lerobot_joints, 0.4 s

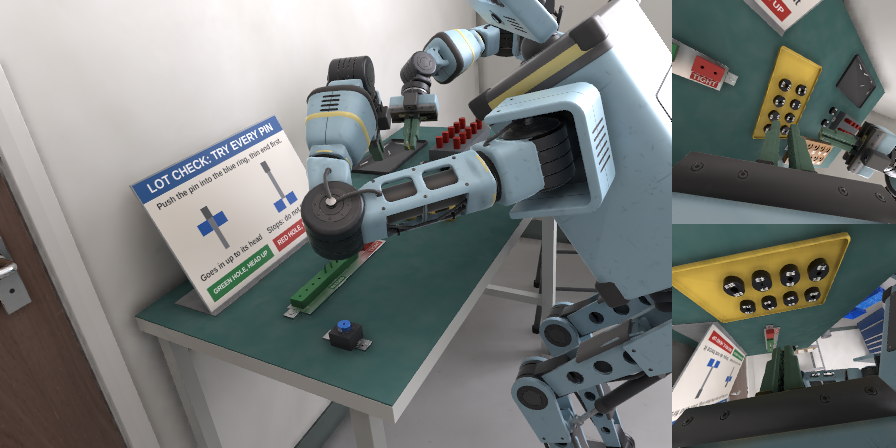R joints 138 38 -100 110 137 -47 128, 445 -5 145, -20 74 -65, -96 -27 -1, 4. L joints 111 49 -49 124 101 -92 94, 439 145 183, 12 -46 -88, 29 -83 48, 12. Torso joints 304. Base. Camera -161 1093 575, 56 -71 -44, -82 -55 -16
{"right_j1.pos": 137.9, "right_j2.pos": 38.5, "right_j3.pos": -100.4, "right_j4.pos": 109.8, "right_j5.pos": 136.7, "right_j6.pos": -47.1, "right_j7.pos": 127.9, "right_grip.pos": 3, "left_j1.pos": 110.9, "left_j2.pos": 48.5, "left_j3.pos": -49.3, "left_j4.pos": 123.5, "left_j5.pos": 100.8, "left_j6.pos": -91.9, "left_j7.pos": 93.9, "left_grip.pos": 11, "t1.pos": 304.1, "forward.pos": 0.0, "left.pos": 0.0, "turn_left.pos": 0.0}

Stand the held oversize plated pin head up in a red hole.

{"right_j1.pos": 137.8, "right_j2.pos": 38.5, "right_j3.pos": -100.4, "right_j4.pos": 109.8, "right_j5.pos": 136.7, "right_j6.pos": -47.2, "right_j7.pos": 127.8, "right_grip.pos": 0, "left_j1.pos": 111.1, "left_j2.pos": 37.8, "left_j3.pos": -52.7, "left_j4.pos": 124.3, "left_j5.pos": 92.0, "left_j6.pos": -81.5, "left_j7.pos": 99.3, "left_grip.pos": 11, "t1.pos": 304.4, "forward.pos": -0.2, "left.pos": 0.0, "turn_left.pos": 0.0}
